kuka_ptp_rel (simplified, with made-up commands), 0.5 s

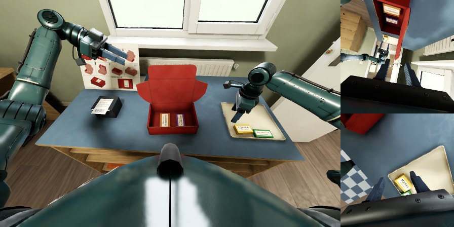R joints 62 59 -64 103 76 -95 -28, 449 -304 119, 0 0 -100, 93 -36 0, 67. L joints 65 36 -29 69 108 -95 123, 559 185 332, 2 -87 -50, 100 3 -1, 40. Torso joints 329. Base. Head 0 50. Camera 106 0 532, 64 0 -77, 0 -100 0

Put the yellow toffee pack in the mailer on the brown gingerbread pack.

R: PTP_REL {A1 -3.93, A2 9.73, A3 0.29, A4 -3.39, A5 1.79, A6 6.56, A7 -32.47}
L: PTP_REL {A1 0.00, A2 0.00, A3 0.01, A4 -0.07, A5 0.01, A6 -0.02, A7 -0.06}
